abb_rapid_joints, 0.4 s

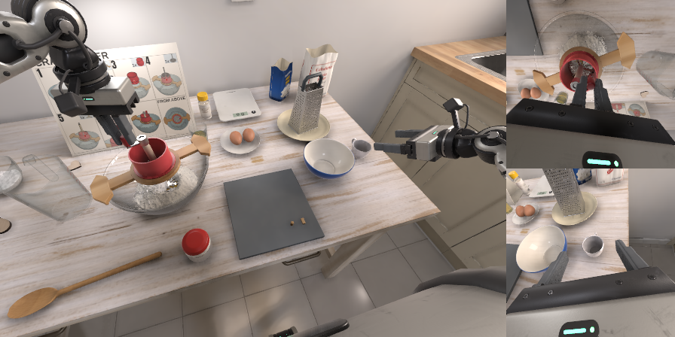R joints -24 56 27 90 -82 44 -49, 438 -515 117, 79 24 -56, 29 -96 0, 88. L joints 86 31 -79 83 -94 98 -143, 508 149 225, 0 0 -100, 25 97 0, 14. Torso joints 472. Base. Head -16 50. Camera 114 -21 521, 62 -17 -76, -27 -96 0
T_ROB_R: MoveAbsJ [-24.1,55.6,27.2,89.7,-82.2,44.5,-49.5], vmax, fine, tool0;
T_ROB_R: g_MoveTo 87.8;
T_ROB_L: MoveAbsJ [86.4,31.2,-79.2,83.3,-94.2,98.5,-142.9], vmax, fine, tool0;
T_ROB_L: g_MoveTo 14.4;
Set_torso [471.7];
Set_base [0.0,0.0,0.0];
Set_head [-15.7,49.9];

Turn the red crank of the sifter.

T_ROB_R: MoveAbsJ [-24.1,55.6,27.2,89.8,-82.2,44.4,-49.4], vmax, fine, tool0;
T_ROB_L: MoveAbsJ [86.6,30.8,-79.6,82.0,-94.4,98.2,-154.4], vmax, fine, tool0;
T_ROB_L: g_MoveTo 0.0;
Set_base [-0.1,-0.1,0.0];
